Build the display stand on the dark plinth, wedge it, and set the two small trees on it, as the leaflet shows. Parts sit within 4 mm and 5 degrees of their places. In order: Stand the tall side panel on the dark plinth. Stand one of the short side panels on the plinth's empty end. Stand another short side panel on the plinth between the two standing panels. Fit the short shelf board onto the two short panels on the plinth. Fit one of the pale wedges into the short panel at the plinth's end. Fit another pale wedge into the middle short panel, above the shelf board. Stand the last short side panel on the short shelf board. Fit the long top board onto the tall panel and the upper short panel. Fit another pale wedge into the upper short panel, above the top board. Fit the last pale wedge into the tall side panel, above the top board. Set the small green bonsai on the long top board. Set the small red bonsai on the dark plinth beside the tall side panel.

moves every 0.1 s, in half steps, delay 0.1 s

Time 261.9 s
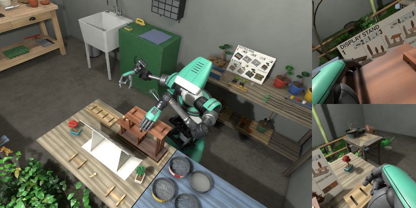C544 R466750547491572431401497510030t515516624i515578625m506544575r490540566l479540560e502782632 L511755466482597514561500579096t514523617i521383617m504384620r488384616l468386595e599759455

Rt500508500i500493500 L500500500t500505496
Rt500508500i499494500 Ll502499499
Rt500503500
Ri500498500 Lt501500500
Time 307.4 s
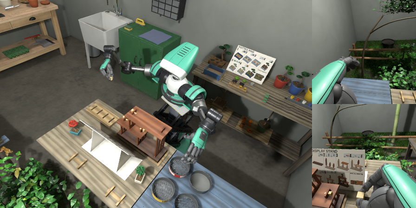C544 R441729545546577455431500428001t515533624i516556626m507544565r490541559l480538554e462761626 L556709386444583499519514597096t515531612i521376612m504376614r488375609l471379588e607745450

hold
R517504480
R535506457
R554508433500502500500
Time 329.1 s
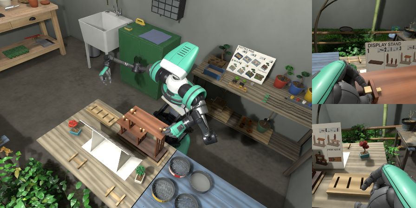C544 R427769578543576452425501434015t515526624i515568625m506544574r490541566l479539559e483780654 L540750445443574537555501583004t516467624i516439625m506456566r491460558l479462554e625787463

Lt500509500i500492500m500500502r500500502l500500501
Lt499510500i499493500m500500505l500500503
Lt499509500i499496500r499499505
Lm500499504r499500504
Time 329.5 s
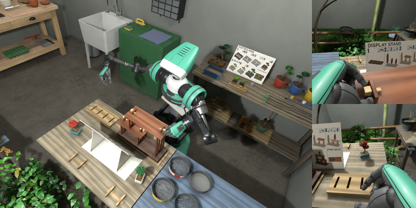C544 R427769578543576452425501434015t515526624i515568625m506544574r490541566l479539559e483780654 L540750445443574537555501583015t515475624i515432625m506457569r491460560l479462556e625787463

Lm500500502l500500501
Lm500500502r500500502l500499501
Lm500500502r500500502
Lt500497500i500503499m500500502l500499502
L506492496t500491499i501508498m499500500r500499500l500499500
L516478489t501486497i502513496m500500497r500500497l501499498
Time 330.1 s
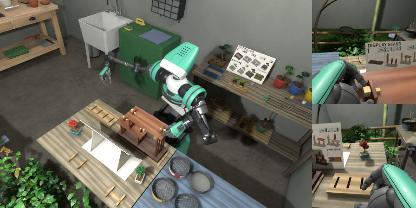C544 R427769578543576452425501434015t515526624i515568625m506544574r490541566l479539559e483780654 L540750445443574537555501583017t515477624i515433625m506456573r490460565l479461558e625787463

L524468485t501487497i502511497r500500497
L524470485t500505501i499493502m500500502r500500502l500500502
L516478490i498488503m500501503r500500502l500500502
L508490494i498489502r500500502
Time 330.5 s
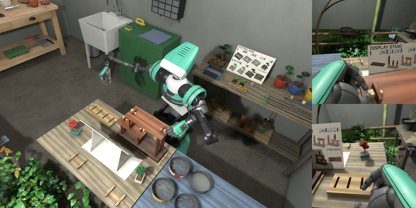C544 R427769578543576452425501434015t515526624i515568625m506544574r490541566l479539559e483780654 L544745442443574537555501583000t516465622i517443623m506457571r490460563l479461557e626783461

L503496499m500500502r500500501l500500501
Lm500499501
hold
Lt500501501i500498501m500500501
Lt500509502i500490503m499499512
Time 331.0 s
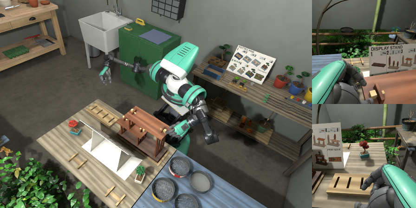C544 R427769578543576452425501434015t515526624i515568625m506544574r490541566l479539559e483780654 L545744441443574537555501583015t515475624i515432625m506456574r490460566l478461560e626782461

Lt500522502i503478502m498490532
Lt500531499i507470499m497463546
Lt500526498m500442537
Lt500518496i506485497m502449518
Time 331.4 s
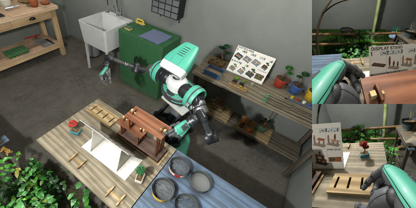C544 R427769578543576452425501434015t515526624i515568625m506544574r490541566l479539559e483780654 L545744441443574537555501583064t515500626i519404627m504436616r490460566l478461560e626782461

Li503493498m503471503
Lt500503499m501489500
Lt500501500m500496500
Lt500501500
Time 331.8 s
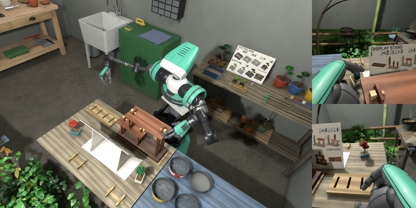C544 R427769578543576452425501434015t515526624i515568625m506544574r490541566l479539559e483780654 L545744441443574537555501583096t515512623i524394624m506395626r490460566l478461560e626782461

hold
hold
L495510477t500495501i500505501m500505499
L490522453499498497500
L486536428t500496501m500504500
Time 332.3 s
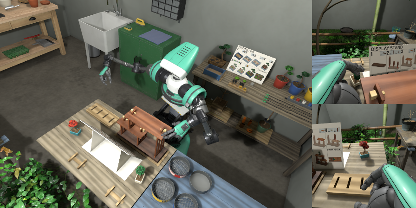C544 R427769578543576452425501434015t515526624i515568625m506544574r490541566l479539559e483780654 L545744440443574537555501583096t515511623i524395625m506395625r490460566l478461560e626782461

L482542414499498497500
L479550409499498497500
L478552408497498497500
L476558412497496497500
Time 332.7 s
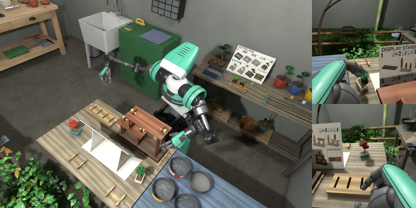C544 R427769578543576452425501434015t515526624i515568625m506544574r490541566l479539559e483780654 L541752424445575536555500584093t515508624i523399625m506399625r490460566l478461560e625782460

L473562415497496497500
L470570425497496497500
L466576432495496496500
L461584447496494494500
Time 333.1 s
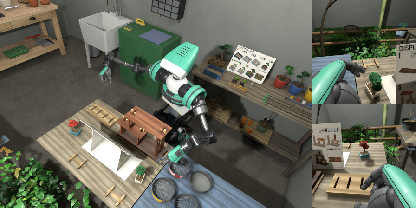C544 R427769578543576452425501434015t515526624i515568625m506544574r490541566l479539559e483780654 L536765407446577534554500584093t515507624i523399625m506399625r490460566l478461560e621781459

L456590460496494494500
L454592472496496494500
L452592478496496494500
L454584481
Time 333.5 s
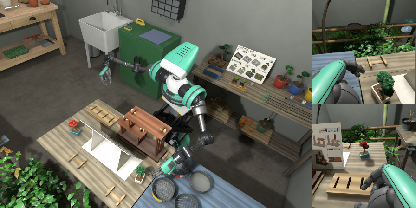C544 R427769578543576452425501434015t515526624i515568625m506544574r490541566l479539559e483780654 L528783397448580531551500586093t515507624i523399625m506399625r490460566l478461560e615785459

L458572482497496497500
L467556485
L477542488
L488522492498498499500
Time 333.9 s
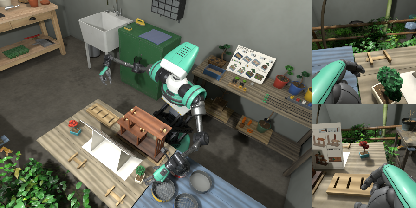C544 R427769578543577452425501434015t515526624i515568625m506544574r490541566l479539559e483780654 L520797394450581529550500587093t515507624i523399625m506399625r490460566l478461560e609789460

hold
L500498500
hold
L503496503
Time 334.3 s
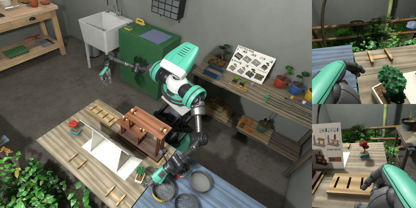C544 R427769578543576452425501434015t515526624i515568625m506544574r490541566l479539559e483780654 L518801392450582528549500587093t515507624i523399625m506399625r490460566l478461560e607789460

L516478509
L532456517
L550432527
L558418534
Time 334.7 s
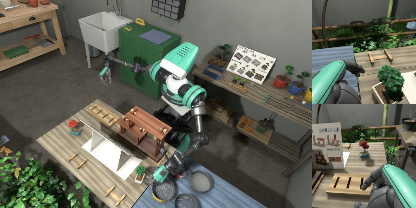C544 R427769578543576452425501434015t515526624i515568625m506544574r490541566l479539559e483780654 L521797394450582528549500587093t515507624i523399625m506399625r490460566l478461560e611789460

L560408541
L555406545
L548406552
L543406556
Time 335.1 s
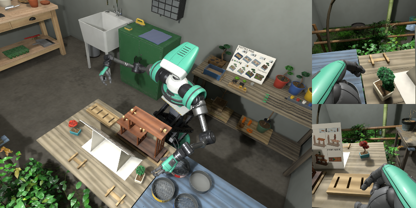C544 R427769578543576452425501434015t515526624i515568625m506544574r490541566l479539559e483780654 L532780402450582527548501588093t515507624i523399625m506399625r490460566l478461560e621785460

L534406564
L523410571
L514420574
L507432570
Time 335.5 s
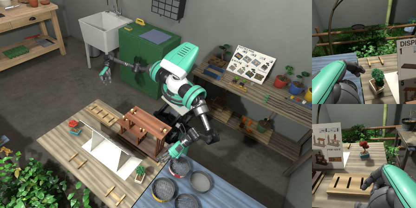C544 R427769578543576452425501434015t515526624i515568625m506544574r490541566l479539559e483780654 L539761414450582527548501587093t515507624i523399625m506399625r490460566l478461560e626780460

L502446558
L499460542
L499478523
hold
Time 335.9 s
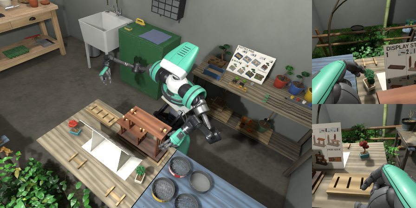C544 R427769578543576452425501434015t515526624i515568625m506544574r490541566l479539559e483780654 L540750426450582527549501587093t515507624i523399625m506399625r490460566l478461560e627775458

hold
hold
L491502508
L485504514
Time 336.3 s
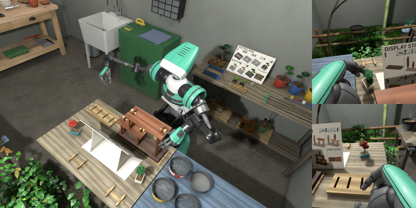C544 R427769578543576452425501434015t515526624i515568625m506544574r490541566l479539559e483780654 L540749427450582528549500587093t515507624i523399625m506399625r490460566l478461560e627775458

L482504515
L486500510
hold
hold
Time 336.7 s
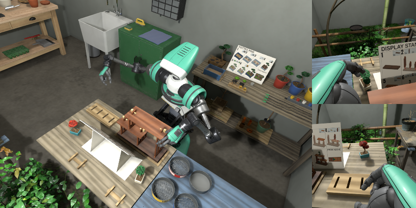C544 R427769578543576452425501434015t515526624i515568625m506544574r490541566l479539559e483780654 L536750430450582528549500587093t515507624i523399625m506399625r490460566l478461560e626774457

hold
L516500484
L528506465
L521532450
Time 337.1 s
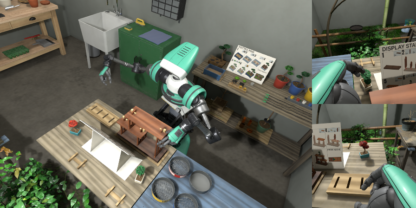C544 R427769578543576452425501434015t515526624i515568625m506544574r490541566l479539559e483780654 L538750428450582528549500587093t515507624i523399625m506399625r490460566l478461560e626774457

L500562441
L483580437
L473582436
L466580438
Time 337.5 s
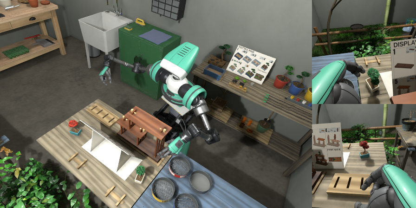C544 R427769578543576452425501434015t515526624i515568625m506544574r490541566l479539559e483780654 L538762416450582528549500587093t515507624i523399625m506399625r490460566l478461560e626780459

L461578441499500502500
L457578446
L454580447
L453582451
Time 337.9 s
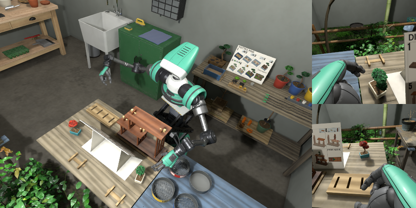C544 R427769578543577452425501434015t515526624i515568625m506544574r490541566l479539559e483780654 L530778404450581529550500587093t515507624i523399625m506399625r490460566l478461560e621784460

L452580455
L456574462497498501500
L462566469
L472554476
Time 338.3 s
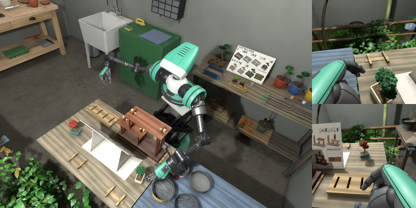C544 R427769578543577452425501434015t515526624i515568625m506544574r490541566l479539559e483780654 L521794395449581528549500587093t515507624i523399625m506399625r490460566l478461560e612788460

L478538482
L489522490
hold
hold
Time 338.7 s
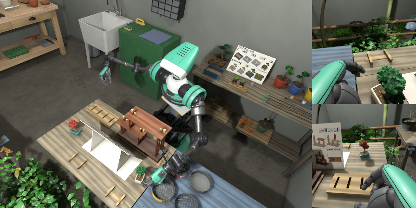C544 R427769578543576452425501434015t515526624i515568625m506544574r490541566l479539559e483780654 L517802392449581528549501587093t515507624i523399625m506399625r490460566l478461560e607789460

hold
hold
L490516511500496500500
L479534520501492498500
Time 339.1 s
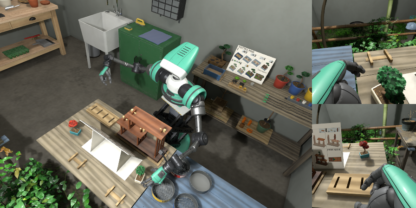C544 R427769578543576452425501434015t515526624i515568625m506544574r490541566l479539559e483780654 L517802392449581527549501587093t515507624i523399625m506399625r490460566l478461560e607789460

L471544524503492499500
L472544522500494500500
L473544518500496500500
L474544515
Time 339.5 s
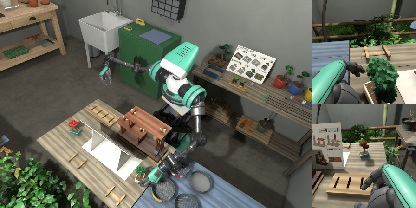C544 R427769578543576452425501434015t515526624i515568625m506544574r490541566l479539559e483780654 L511810397448582525544500590093t515507624i523399625m506399625r490460566l478461560e607793463

L475538511
L479532512
L487518508
hold
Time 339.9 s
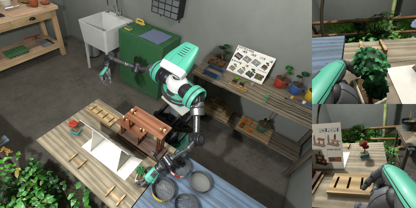C544 R427769578543576452425501434015t515526624i515568625m506544574r490541566l479539559e483780654 L507818399448582525544500590093t515507624i523399625m506399625r490460566l478461560e604796465

L500500500
hold
Lt500497500i500503500m500503500
Lt500495500i500505500m500505500
Lt500495500i500505500
Lt500495500i500505500m500505500
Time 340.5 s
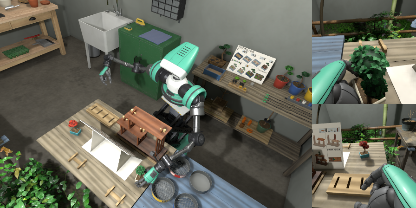C544 R427769578543576452425501434015t515526624i515568625m506544574r490541566l479539559e483780654 L506818399448582525544500590087t515504624i523402625m506401625r490460566l478461560e604797465

Lt500495500i500505500m500505500
Lt500495500i500505500m500505500
Lt500495500i500505500m500505500
Lt500495500i501500500m500505500
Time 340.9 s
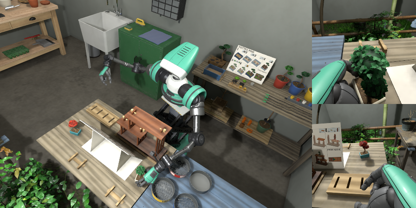C544 R427769578543576452425501434015t515526624i515568625m506544574r490541566l479539559e483780654 L506818399448582525544500590075t515498624i523408625m506408625r490460566l478461560e604797465

Lt500495500i500499500m500505500
Lt500501500m500505500
Lt500495500i500504500m500502499
Lt500486500i500509500m500506499r500500498l501500498
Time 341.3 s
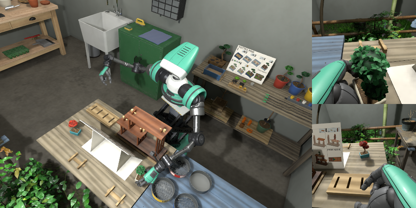C544 R427769578543576452425501434015t515526624i515568625m506544574r490541566l479539559e483780654 L506818399448582525544500590071t515496624i524408625m506412625r490460566l478461560e604797465

Lt501475498i499512500m500510498r500500497
Lt501475498i499512500m500511499l501500497
Lt502475498i499513500m500513499r500500497
Li499514500r500500497l501500497
hold
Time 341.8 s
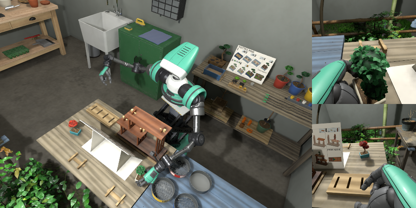C544 R427769578543576452425501434015t515526624i515568625m506544574r490541566l479539559e483780654 L506818399448582525544500590067t515494624i524411625m506412625r490460562l479461557e604797465

Li499513500r500500497l500500498
Ll500500498
Lr500499498l501501500
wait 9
L500474500
L500444500500498500500
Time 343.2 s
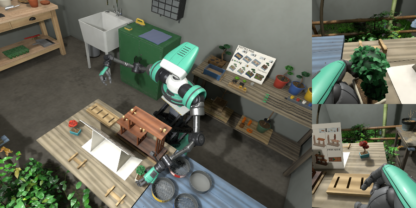C544 R427769578543576452425501434015t515526624i515568625m506544574r490541566l479539559e483780654 L506818399448582525544500590067t515494624i524411625m506413625r490459559l480462554e604797465

L500410500500494500500
L502396501500488500500
L502386501500486500500
L502386501500486500500
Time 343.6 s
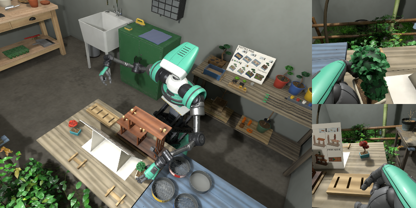C544 R427769578543576452425501434015t515526624i515568625m506544574r490541566l479539559e483780654 L506803399447582523540500592067t515494624i523411625m506413625r490459559l480462554e603793462

L500384500500486500500
L502386501500486500500
L501384503500486500500
L501386503500486500500e472448476
